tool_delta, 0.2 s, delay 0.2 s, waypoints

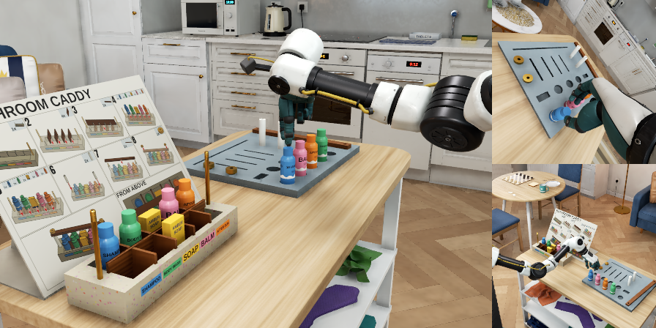R 91 304 1090, 0 100 0, 3 0 100, 32, tips 15 23 125, 23 71 126, 6 70 126, -10 40 66, -22 39 59. Base. Camera 429, 0 32 95, 100 1 0

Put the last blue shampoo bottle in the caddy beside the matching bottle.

R500500501500500500499t500501499i500500500m500500499r500500500l501499500 B500500500
